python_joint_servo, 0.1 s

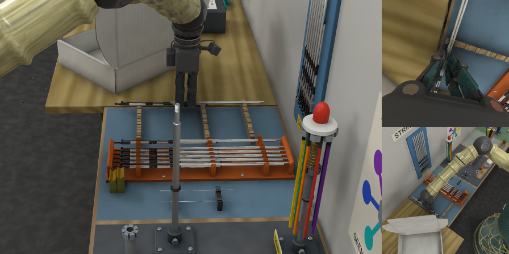R joints 122 -10 53 83 -46 -59 73, 689 284 40, 0 0 -100, -7 -100 0, 13. Torso joints 422. Camera 516 -1053 820, 12 83 -54, 99 -12 3
arm.servo_j([2.128, -0.175, 0.918, 1.445, -0.807, -1.023, 1.271])
arm.gripper.move(0.013)
torso.move(0.422)

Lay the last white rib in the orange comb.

arm.servo_j([2.126, -0.177, 0.915, 1.445, -0.808, -1.018, 1.272])
